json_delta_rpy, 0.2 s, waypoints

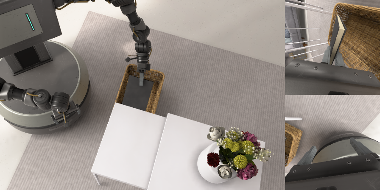R 309 53 293, 0 0 -100, 0 -100 0, 110. L 295 501 245, 70 -38 -60, -45 43 -79, 14. Camera 872 53 1759, -31 25 -92, 48 87 8

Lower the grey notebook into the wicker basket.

{"right": {"position": {"x": 0.0, "y": 0.0, "z": -22.0}}, "left": {"position": {"x": 0.3, "y": 0.0, "z": -21.7}, "rotation": {"roll": -0.2, "pitch": -0.2, "yaw": 0.0}, "grip": 0.00}}
